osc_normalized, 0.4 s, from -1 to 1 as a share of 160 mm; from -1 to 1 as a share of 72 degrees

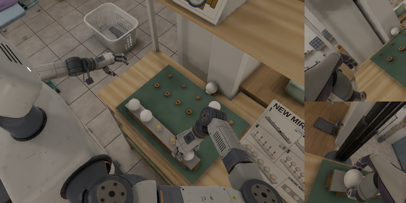R 372 -164 82, 0 -1 -100, -95 32 0, 47, tips 14 16 124, 24 77 126, 6 78 125, -10 42 56, -22 41 52. L 437 353 136, 46 -11 -88, -86 20 -47, 71, tips 15 -4 124, 23 -90 125, 6 -90 125, -10 -40 66, -21 -39 60. Base. Camera 135 -373 1022, 27 45 -85, 74 -67 -12

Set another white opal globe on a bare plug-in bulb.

[-0.003, 0.005, -0.004, 0.001, -0.004, -0.630, 0.34, 0.000, 0.000, 0.000, 0.000, 0.000, 0.000, 0.000, 0.000, 0.000, 0.000, 0.000, 0.000, 0.000, 0.000, 0.000, 0.000, 0.000, 0.000, 0.000, 0.000, 0.000, -0.49, 0.000, 0.000, 0.000, 0.000, 0.000, 0.000, 0.000, 0.000, 0.000, 0.000, 0.000, 0.000, 0.000, 0.000, 0.000, 0.000, 0.000, 0.000]
